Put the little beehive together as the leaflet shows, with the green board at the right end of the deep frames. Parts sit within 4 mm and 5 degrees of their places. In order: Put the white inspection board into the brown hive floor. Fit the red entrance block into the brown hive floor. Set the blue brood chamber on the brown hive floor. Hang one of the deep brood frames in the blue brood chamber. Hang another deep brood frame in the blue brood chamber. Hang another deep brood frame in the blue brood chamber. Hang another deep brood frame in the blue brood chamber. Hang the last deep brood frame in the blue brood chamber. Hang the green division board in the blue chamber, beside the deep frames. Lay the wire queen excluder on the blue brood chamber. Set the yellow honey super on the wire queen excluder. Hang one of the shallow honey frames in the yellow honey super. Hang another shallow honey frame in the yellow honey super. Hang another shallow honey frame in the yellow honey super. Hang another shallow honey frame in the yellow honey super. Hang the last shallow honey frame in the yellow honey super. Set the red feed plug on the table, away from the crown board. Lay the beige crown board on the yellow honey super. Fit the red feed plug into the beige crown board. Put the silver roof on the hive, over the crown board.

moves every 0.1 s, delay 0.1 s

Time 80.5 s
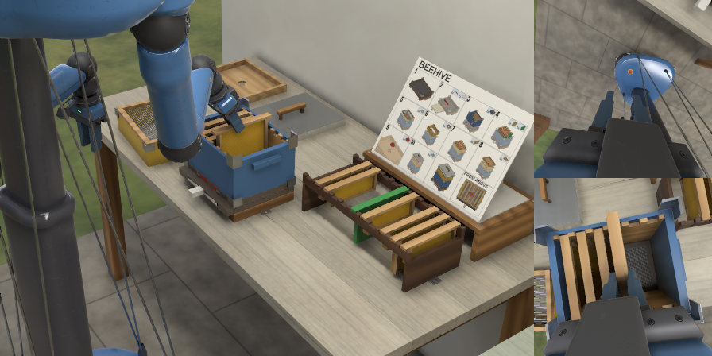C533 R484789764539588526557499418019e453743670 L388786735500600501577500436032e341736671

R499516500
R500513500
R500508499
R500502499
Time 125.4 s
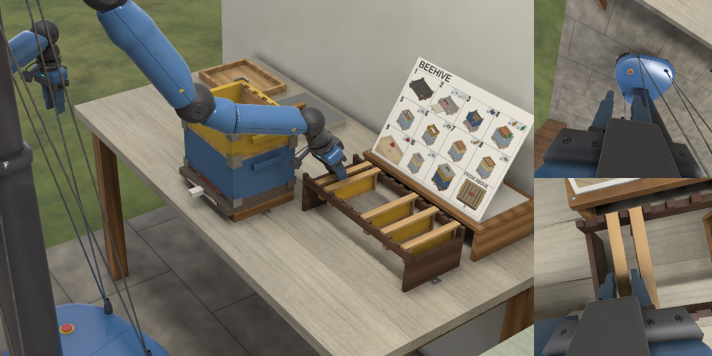C533 R554813743539588526556500417028e460736703 L354786786500600501576500435032e307736721

hold
hold
R500498500
R500487500
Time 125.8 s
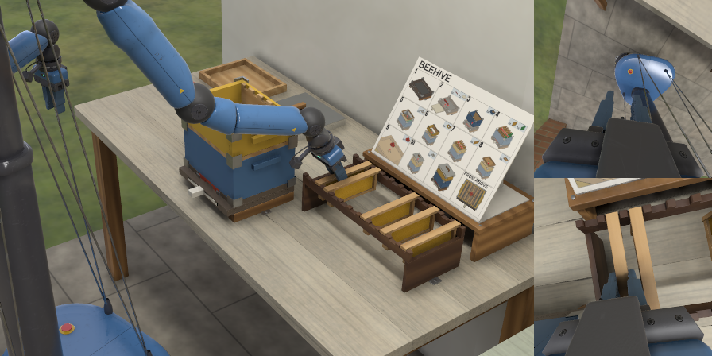C533 R554813743539588526556500417019e460736703 L354786786500600501576500435032e307736721

R500474500
R500462500
R498454501
R491450505
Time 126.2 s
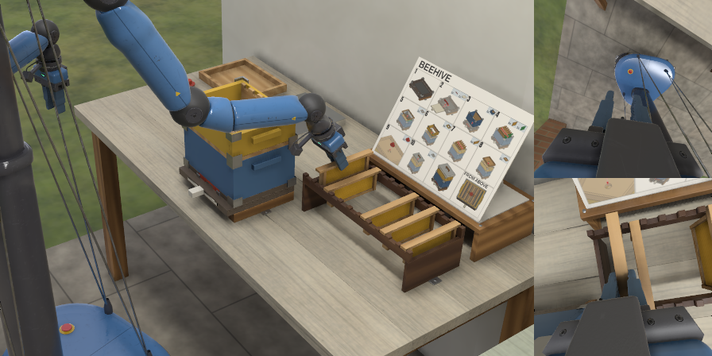C533 R554801743539588526556500417019e457737702 L354786786500600501576500435032e307736721

R483451508
R477452511
R474453514
R473453514
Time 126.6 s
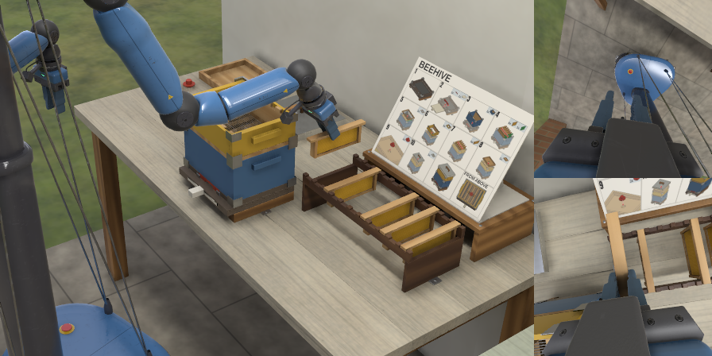C533 R546779747539588526556499417019e451740702 L354786786500600501576500435032e307736721

R471454515
R468458516
R465463517
R459475520
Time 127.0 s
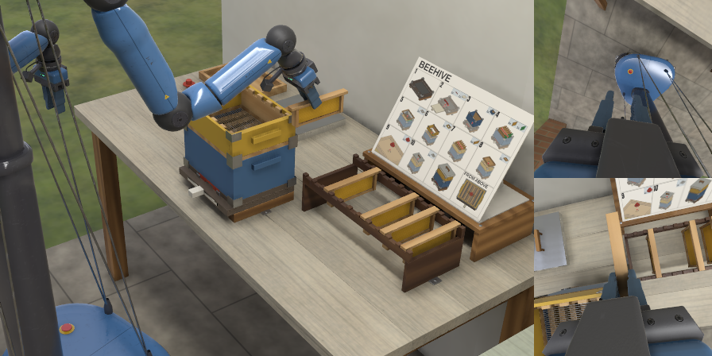C533 R533760754540588526555500417019e446742704 L354786786500600501576500435032e307736721

R453488524
R450497525
R450501525500499500500
R450502525
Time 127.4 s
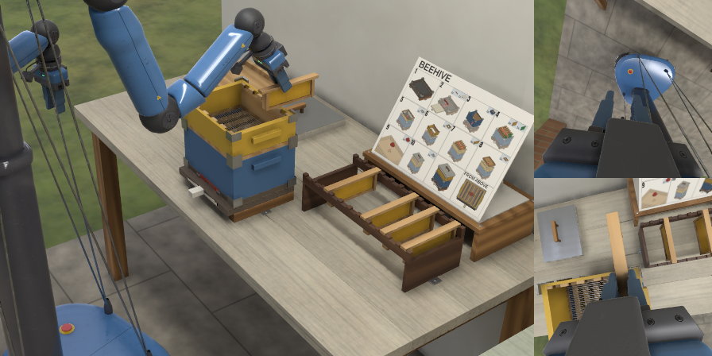C533 R513755764539588526556499417019e438744705 L354786786500600501576500435032e307736721

R450503524
R450503524
R450503525
R450503525
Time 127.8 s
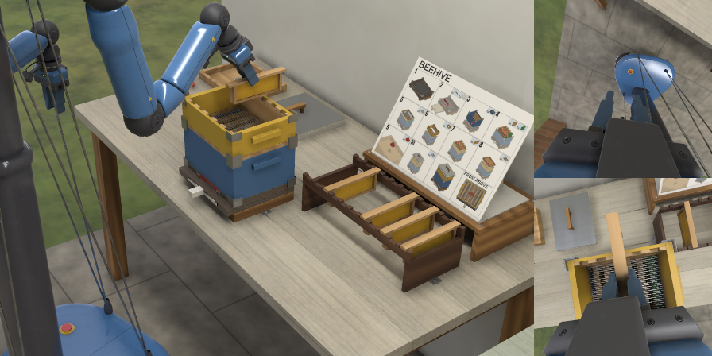C533 R491756776540588526556499417019e429746705 L354786786500600501576500435032e307736721

R451503524
R458504520
R467505516
R482504509
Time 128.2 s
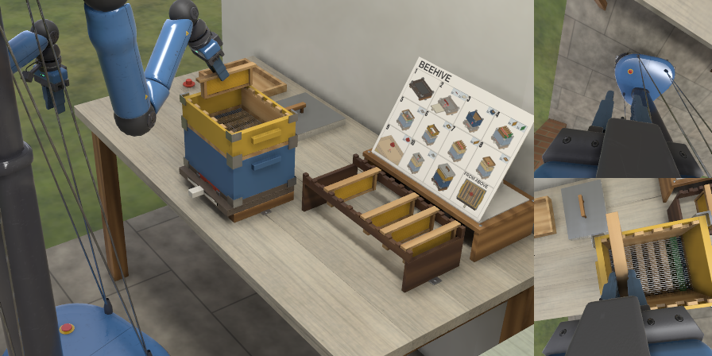C533 R471758785540588526556499417019e423746706 L354786786500600501576500435032e307736721

R495501503
R500500500
hold
hold
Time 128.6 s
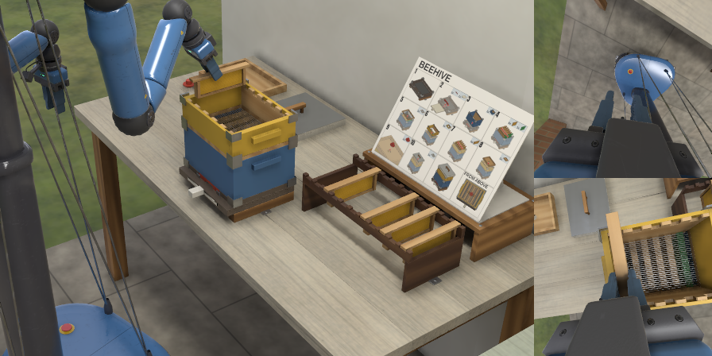C533 R468759787539588526556500417019e422746706 L354786786500600501576500435032e307736721

hold
hold
R500499500
hold
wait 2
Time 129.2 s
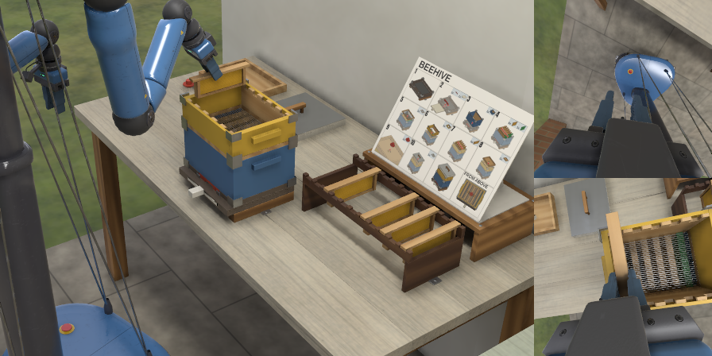C533 R468758787539588526556500417019e422746706 L354786786500600501576500435032e307736721

R499516499
R499532498501500500500
R500535498
R500530499
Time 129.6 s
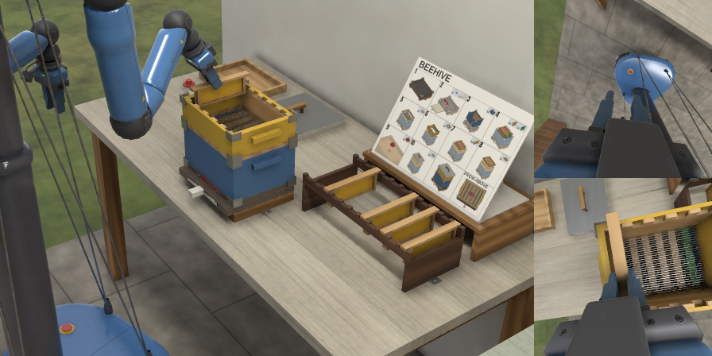C533 R468767787539588527556500417019e421747703 L354786786500600501576500435032e307736721

R500525499
R500519499
R500510500
hold
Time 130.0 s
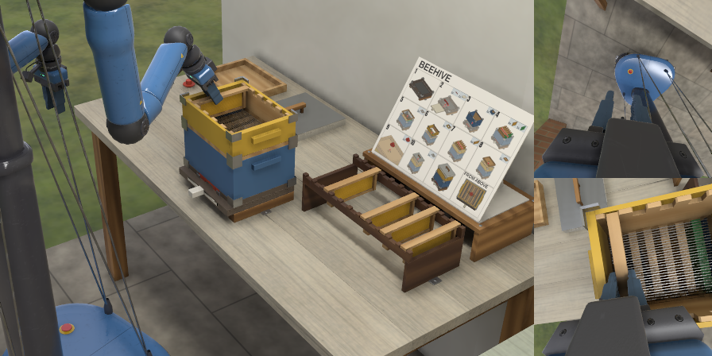C533 R468777787539588527556500417019e420747698 L354786786500600501576500435032e307736721

hold
R500501500500500500510
R500501500500500500508
hold
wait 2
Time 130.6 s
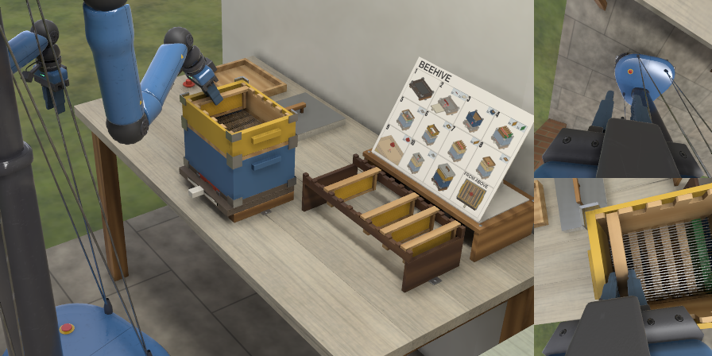C533 R468777787539588527556500417020e420747698 L354786786500600501576500435032e307736721

R500499500
R500491500
R500477500
R499473500
